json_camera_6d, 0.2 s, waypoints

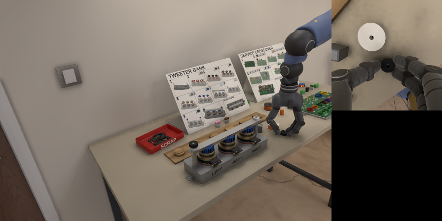R 497 84 920, 11 91 40, 97 0 -25, 21, tips 0 -23 176, 15 22 178, -15 21 178. Base. Camera 1382, -11 -91 -40
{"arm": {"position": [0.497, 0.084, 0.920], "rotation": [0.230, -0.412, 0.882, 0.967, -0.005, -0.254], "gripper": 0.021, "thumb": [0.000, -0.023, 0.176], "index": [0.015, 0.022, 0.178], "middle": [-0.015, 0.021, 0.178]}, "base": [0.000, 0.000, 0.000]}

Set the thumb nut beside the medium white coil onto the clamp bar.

{"arm": {"position": [0.496, 0.075, 0.916], "rotation": [0.229, -0.406, 0.885, 0.967, -0.012, -0.256], "gripper": 0.006, "thumb": [0.000, -0.012, 0.173], "index": [0.015, 0.014, 0.175], "middle": [-0.015, 0.014, 0.175]}, "base": [0.000, 0.000, -0.001]}
